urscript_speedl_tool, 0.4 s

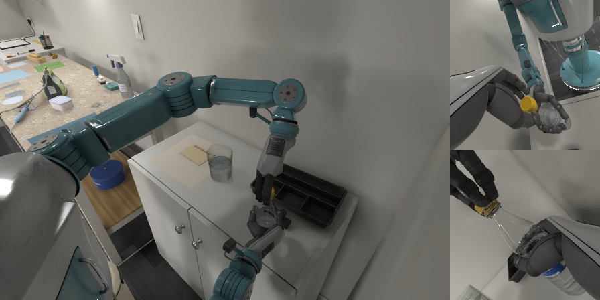R 83 546 453, -10 0 99, 99 0 10, 14, tips 16 31 122, 21 64 123, 5 55 123. L 83 440 422, 0 100 1, 37 -1 93, 42, tips 15 -18 124, 21 -75 125, 4 -75 125. Camera 655, -2 60 80, 100 3 0

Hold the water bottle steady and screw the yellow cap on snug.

speedl(in_tool([0.000, 0.000, 0.000, 0.00, 0.00, 0.00]), a=5) # right
rq_move(254) # right
set_thumb([0.000, 0.000, 0.000]) # right
set_index([0.000, 0.000, 0.000]) # right
set_middle([0.000, 0.000, 0.000]) # right
speedl(in_tool([-0.004, -0.005, 0.000, 0.00, -0.01, -1.69]), a=5) # left
rq_move(145) # left
set_thumb([0.000, 0.000, 0.000]) # left
set_index([0.000, 0.000, 0.000]) # left
set_middle([0.000, 0.000, 0.000]) # left
